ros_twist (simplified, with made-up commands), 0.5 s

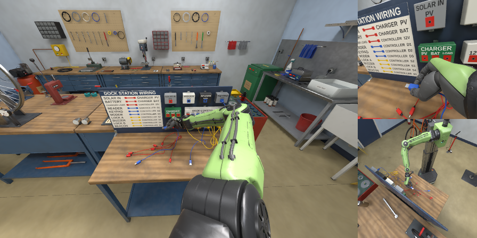R 495 -600 182, 60 31 -74, 53 -85 7, 3, tips 19 34 124, 19 59 124, 7 45 62, -10 43 56. Base. Head -60 36. Camera 94 -76 724, 41 -70 -58, -86 -50 0

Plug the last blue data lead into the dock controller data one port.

twist: {linear: {x: -0.031, y: -0.089, z: 0.027}, angular: {x: -0.09, y: -0.22, z: -0.96}}
gripper: {position: 0.000}
thumb: {thumb_x: -0.002, thumb_y: 0.001, thumb_z: 0.001}
index: {index_x: 0.000, index_y: 0.000, index_z: 0.000}
middle: {middle_x: 0.000, middle_y: 0.000, middle_z: 0.000}
ring: {ring_x: 0.000, ring_y: 0.000, ring_z: 0.000}
cmd_vel: {linear: {x: 0.000, y: 0.000}, angular: {z: 0.000}}
head: {pan: 0.00, tilt: 0.00}
